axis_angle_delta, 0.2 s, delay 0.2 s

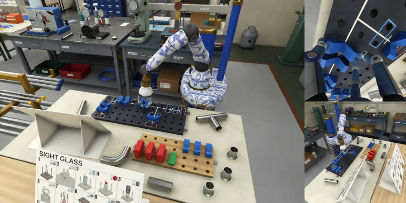R 360 -327 45, 13 -1 -99, 99 1 13, 50, tips 0 -80 146, 8 5 146, -8 5 146. Base. Camera 1293 -19 818, -77 -21 -60, -26 97 -1

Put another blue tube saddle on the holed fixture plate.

position: 0.0 0.0 -0.1; gripper: 7.3; thumb: 0.0 -0.8 -0.2; index: 1.2 0.6 0.1; middle: -1.2 0.6 0.1
base: 0.0 0.0 0.0
